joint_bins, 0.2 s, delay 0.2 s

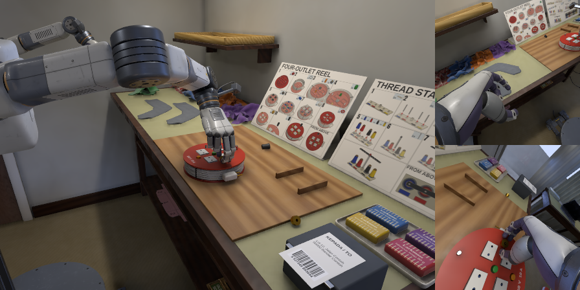R joints 108 40 -121 89 82 -100 141, 573 -337 872, 0 1 -100, -12 -99 -1, 27, tips 14 26 125, 24 67 125, 6 67 125, -10 40 60, -22 40 54. L joints 68 96 -48 116 114 -68 16, 422 360 1030, -10 -36 -93, -97 23 2, 27, tips 15 -14 124, 21 -77 125, 6 -34 76, -9 -32 67, -20 -34 61. Torso joints 588. Base. Camera 162 -966 1225, 49 78 -39, 85 -53 0

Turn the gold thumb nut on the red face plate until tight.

133 155 127 151 99 169 60 69 128 128 128 128 128 128 128 128 128 128 128 129 128 128 129 128 128 128 128 128 128 128 71 128 128 128 128 128 128 128 128 128 128 128 128 128 128 128 128 128 128 128
